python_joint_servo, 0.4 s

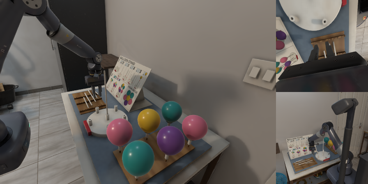R joints -23 47 80 -4 56 111, 512 176 953, -3 -8 -100, -100 -7 4, 26. Torso joints 578. Base. Camera 321 -549 1340, 50 74 -45, 84 -54 5
arm.servo_j([-0.398, 0.823, 1.395, -0.072, 0.984, 1.943])
arm.gripper.move(0.026)
torso.move(0.578)
base.move(0.000, 0.000, 0.000)

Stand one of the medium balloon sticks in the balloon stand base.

arm.servo_j([-0.348, 0.872, 1.431, 0.626, 0.814, 1.449])
base.move(0.000, 0.000, 0.001)
